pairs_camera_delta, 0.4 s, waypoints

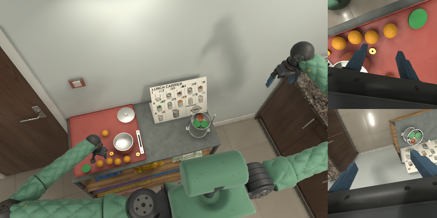R 564 -130 1159, -3 50 86, -97 18 -14, 110. L -403 295 1505, -3 53 85, -96 -25 12, 60. Base. Camera 1611, 3 -51 -86

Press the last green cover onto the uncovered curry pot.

R: position x=+0 y=+0 z=+0 | L: position x=-106 y=+55 z=+13 rotation rx=+1.3 ry=-4.3 rz=-7.4 | base forward=+0 left=+0 turn_left=+0.0
